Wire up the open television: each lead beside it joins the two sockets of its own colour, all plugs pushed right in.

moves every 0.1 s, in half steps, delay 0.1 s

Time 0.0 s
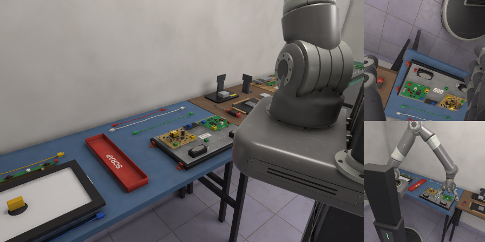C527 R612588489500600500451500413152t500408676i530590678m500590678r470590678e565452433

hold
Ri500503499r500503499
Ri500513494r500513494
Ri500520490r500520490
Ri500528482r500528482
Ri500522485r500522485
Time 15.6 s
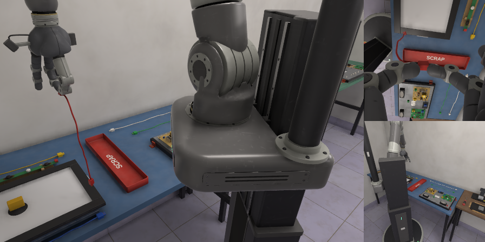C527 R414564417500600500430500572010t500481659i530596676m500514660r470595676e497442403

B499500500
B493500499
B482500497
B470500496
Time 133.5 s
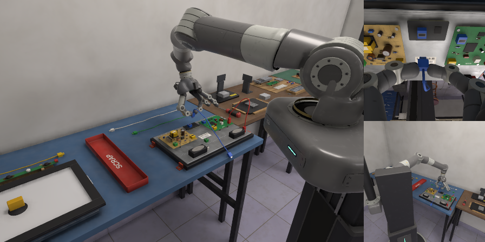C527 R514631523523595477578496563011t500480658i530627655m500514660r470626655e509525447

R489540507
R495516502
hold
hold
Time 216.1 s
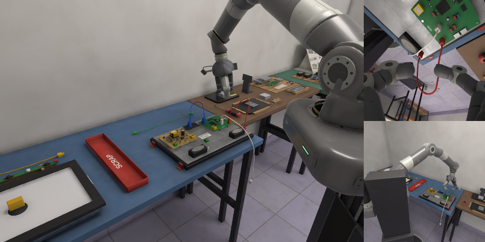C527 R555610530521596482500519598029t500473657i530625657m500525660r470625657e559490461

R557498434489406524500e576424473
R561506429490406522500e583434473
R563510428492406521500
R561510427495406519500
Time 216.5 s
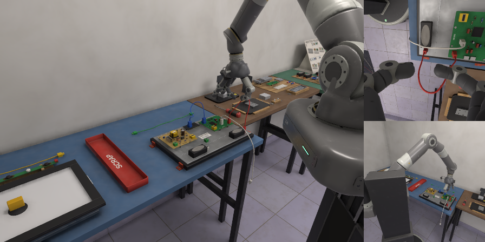C527 R566608516514598487432519571029t500473657i530625657m500525660r470625657e575473455

R562510425496406518500
R562512425498404516500
R561518427501404515500
R561528429503406514500
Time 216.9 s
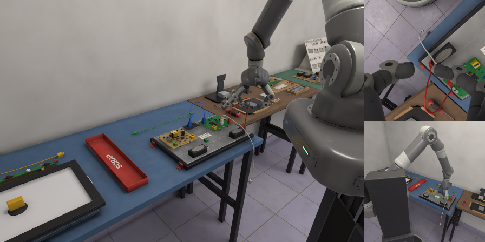C527 R579611499507600493400508505029t500473657i530625657m500525660r470625657e592463447

R559552432505408515500
R552578440508416514500
R534606459510442514500
R516622480510470514500
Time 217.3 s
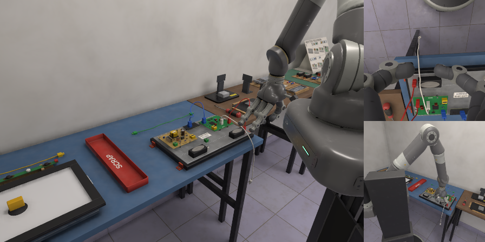C527 R592622485499600500421499439029t500473657i530625657m500525660r470625657e608463446

R504630495508488514500
R499632502508498512500
R499632504508500512500
R498632506508500512500
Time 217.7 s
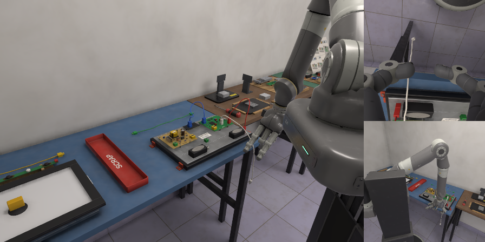C527 R593650482488599506431496428029t500473657i530625657m500525660r470625657e612485462

R500630506507502511500e512630547
R500622506507502509500e520626533
R500598504508502507500e514604520
R501570503504502506500e514574509
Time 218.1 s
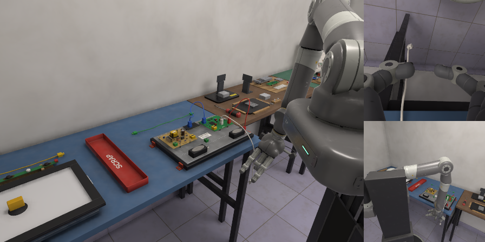C527 R592679483479597510432493427029t500473657i530625657m500525660r470625657e616513473

R501536503503502503500e505538504
R501510503e495512502
Re493500502
hold
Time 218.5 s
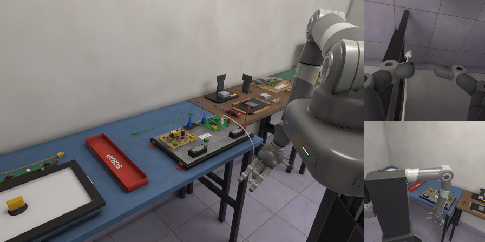C527 R592688483476596513432493427029t500473657i530625657m500525660r470625657e618523474

R501502503500498500500
R504512508501492503500
R506522513502484507500
R509524516503480510500
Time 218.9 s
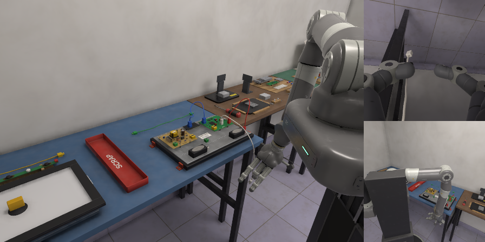C527 R592689484475596513434493426029t500473657i530625657m500525660r470625657e619524474

R511522521504482508500e559536484
R508520518504484506500e518526496
R503520514504486506500e504524500
R506520513504486506500
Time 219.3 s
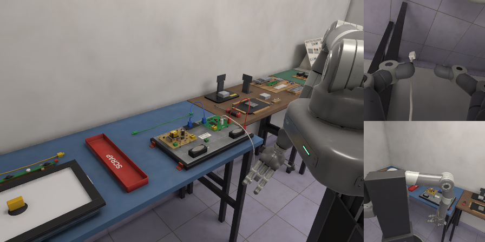C527 R594694488468594511445491417029t500473657i530625657m500525660r470625657e631532470

R508520512504486506500
R507518515504486506500
R505520515504484508500
R507520515505484508500
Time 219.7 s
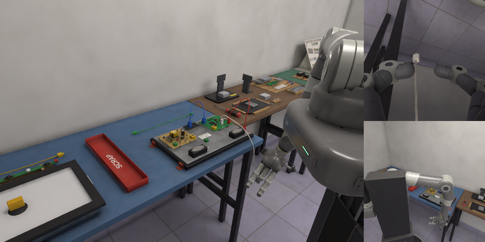C527 R595699491463592510455492411029t500473657i530625657m500525660r470625657e629537471

R510526519507480509500e479540505
R511530521509478510500e473546505
R505522515506484507500
hold
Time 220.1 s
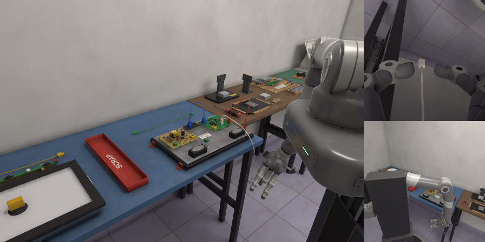C527 R597704495455589508469493405029t500473657i530625657m500525660r470625657e624546472

hold
hold
hold
hold
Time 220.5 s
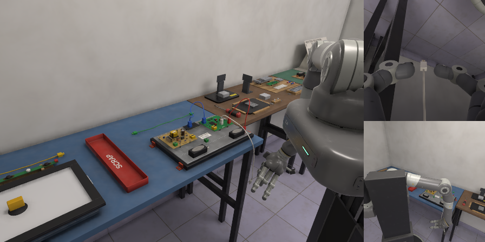C527 R597705496454588508472494404029t500473657i530625657m500525660r470625657e623547472

R484512503499500504500e480518503
R467522507497498507500e459534506
R460522509e452532508
R462514509499500502500e457520507
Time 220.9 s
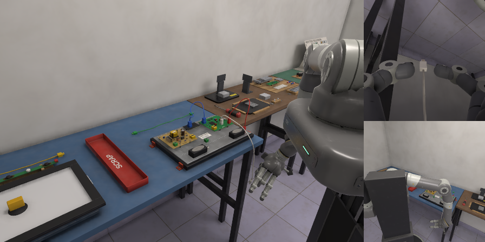C527 R594708496451587507473492404029t500473657i530625657m500525660r470625657e619551473

R478506507e473508505
R493502502e489504502
hold
hold
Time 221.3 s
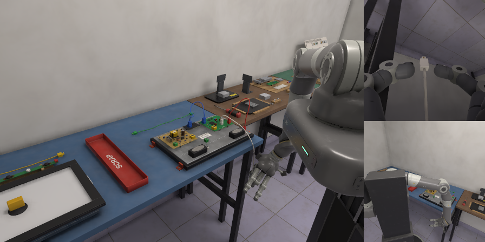C527 R589710498451587506473491404029t500473657i530625657m500525660r470625657e613554474

Rt500504500m500496500
Rt500505500m500495500
hold
Rt500503500m500495500
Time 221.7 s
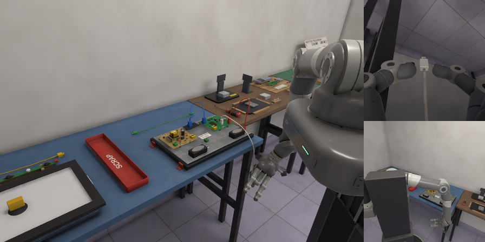C527 R589710498451587506473492404022t500476657i530625657m500522660r470625657e613554474

Rt500503500m500495500
Rm500495500
Rt500503500m500495500
Rt500504500m500495500
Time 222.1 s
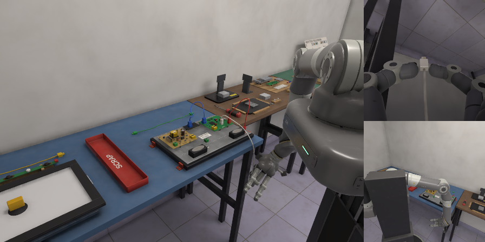C527 R589710498451587506473492404014t500479658i530625657m500517660r470625657e613554474

Rt500504500m500495500
Rt500501500m500499500
Rt500506496i500498502m500489493r500498502
Rt500513491i500495505m500477484r500494505
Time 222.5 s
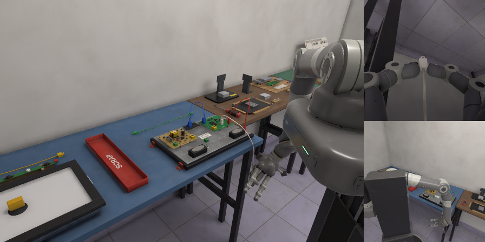C527 R589710498451587506473492404010t500481658i530625657m500514661r470625657e613554474

Rt500519487i500492507m500470477r500491508
Ri500492507m500471479r500492507
Rt500520488i500492506m500470479r500492506
Rt500520487i500491506r500492506
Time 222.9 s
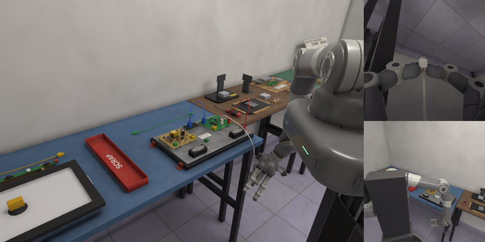C527 R589710498451587506473492404007t500482657i530617664m500512659r470617664e613554474

Ri500493505r500493505
Ri500492505m500469478
Ri500508494r500507495
Ri500515489r500507495
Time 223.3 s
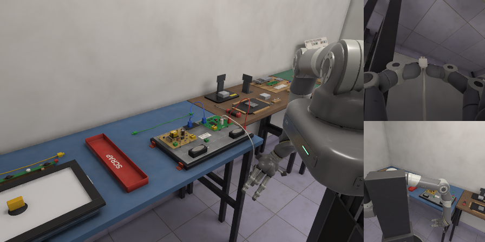C527 R589710498451587506473492404006t500482658i530608670m500512660r470607671e613554474

Ri500516488m500470477r500507495
Ri500511490r500508493
Rr500510492
Rr500511490
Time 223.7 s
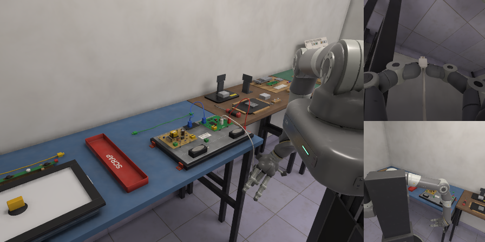C527 R589710498451587506473492404006t500482658i530624658m500512660r470616664e613554474

Rr500508493
hold
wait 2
R505488493496518488500
R509474486494534476500
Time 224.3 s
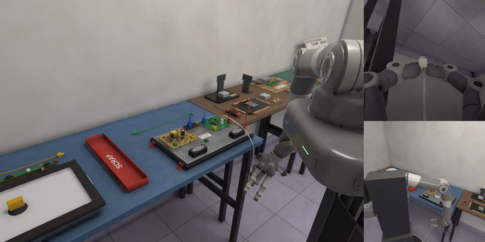C527 R589710498451587506473492404006t500482658i530626655m500512660r470623659e613554474

R508466484494534476500
R508468484495530479500e502442505
R505470487494528481500e492452505
R506470485494526481500
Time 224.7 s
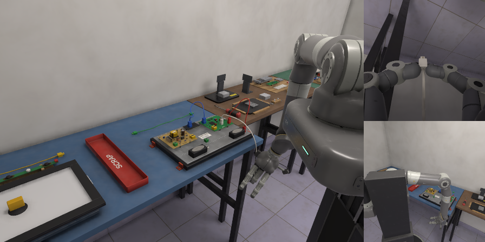C527 R591704495468594513449494414006t500482658i530626655m500512660r470623658e612541476

R506466485494526481500
R505432491496522483500e411424505
R504394495495516485500e434390494
R501374498494508487500
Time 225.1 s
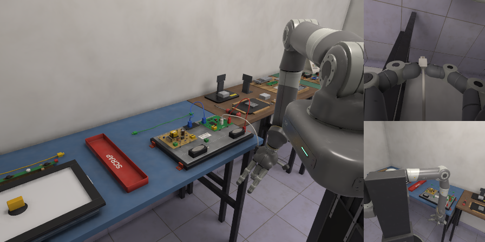C527 R593694492483598514433499426006t500482658i530626655m500512660r470623658e598528478

R499374497493502491500
R498372499492500493500
R502374501492500493500
R501372503492500493500
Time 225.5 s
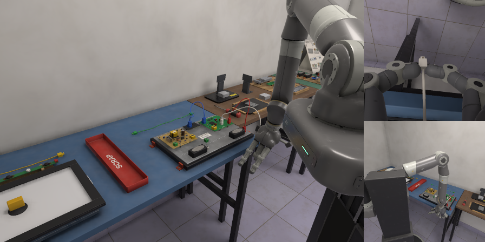C527 R593666491491599510430501429006t500482658i530626655m500512660r470623658e598499472

R501372503492500493500e596404431
R496372500492500493500e546408429
R482376497493500495500e502410430
R451394488497502501500e464418437
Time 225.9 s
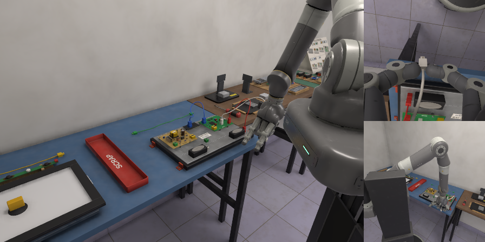C527 R593638491497600505430501429006t500482658i530626655m500512660r470623658e612477457

R422414480502504505500e447432446
R396444474505504508500e446454461
R385470470508504512500e443472475
R382484469510506514500e435480480
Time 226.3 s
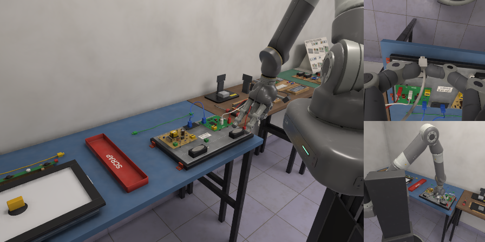C527 R577619487495600506428500430006t500482658i530626655m500512660r470623658e602461445

R380486468511506517500
R384486467510504514500
R389490467510504514500
R400508476508504514500
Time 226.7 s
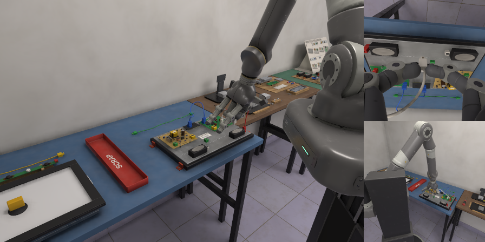C527 R551616480485598514425498434006t500482658i530626655m500512660r470623658e585457440

R414530485507502511500
R427550494505502508500
R453578506
R475598514e434582557
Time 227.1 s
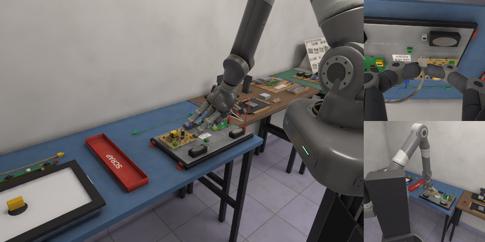C527 R531621477478595520424496435006t500482658i530626655m500512660r470623658e566461440

R493590512e453576551
R500564506e470554534
R503530499
R503506499502500501500
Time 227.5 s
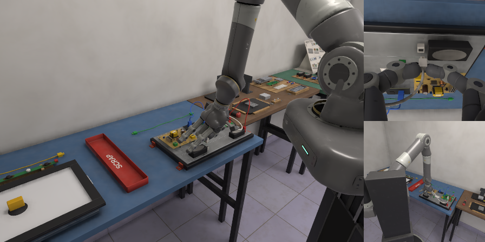C527 R527640479477595520424495436006t500482658i530626655m500512660r470623658e555477450

R502500501
R500500500
hold
hold
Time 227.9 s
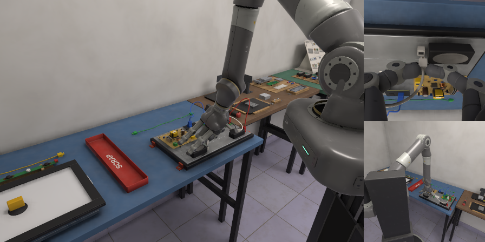C527 R527640479477595521424496436006t500482658i530626655m500512660r470623658e554477450

R507504498500502500500
R511508498498504499500
R506512500
R499512504500502500500
